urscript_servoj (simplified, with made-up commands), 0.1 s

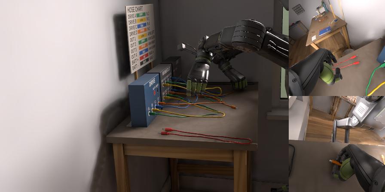R joints 111 64 -126 102 -55 97 67, 314 -350 -2, -11 -17 -98, -84 54 0, 5, tips 17 28 106, 19 54 108, 6 43 74, -10 41 65, -21 39 60. L joints 128 42 -121 111 -94 104 -27, 469 284 138, 24 0 -97, 1 -100 0, 9, tips 18 -30 106, 18 -65 108, 7 -43 74, -10 -40 66, -22 -39 59. Torso joints 256. Base. Camera 201 1583 504, 32 -91 -26, -95 -31 -7
right: servoj([1.9419, 1.1213, -2.2073, 1.7729, -0.9588, 1.6897, 1.1679])
right: rq_move(240)
right: set_thumb([0.017, 0.028, 0.106])
right: set_index([0.019, 0.054, 0.108])
right: set_middle([0.006, 0.043, 0.074])
right: set_ring([-0.010, 0.041, 0.065])
right: set_little([-0.021, 0.039, 0.060])
left: servoj([2.2340, 0.7252, -2.1114, 1.9327, -1.6428, 1.8119, -0.4640])
left: rq_move(230)
left: set_thumb([0.018, -0.030, 0.106])
left: set_index([0.018, -0.065, 0.108])
left: set_middle([0.007, -0.043, 0.074])
left: set_ring([-0.010, -0.040, 0.066])
left: set_little([-0.022, -0.039, 0.059])
set_torso([0.256])
set_base([0.000, 0.000, 0.0000])

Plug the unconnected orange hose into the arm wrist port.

right: rq_move(255)
right: set_thumb([0.019, 0.042, 0.101])
right: set_index([0.021, 0.043, 0.101])
right: set_middle([0.006, 0.043, 0.071])
right: set_ring([-0.010, 0.041, 0.063])
right: set_little([-0.021, 0.039, 0.057])
left: set_thumb([0.017, -0.030, 0.106])
left: set_index([0.017, -0.064, 0.107])
left: set_ring([-0.010, -0.041, 0.066])
left: set_little([-0.021, -0.039, 0.059])
set_base([0.000, 0.000, -0.0001])
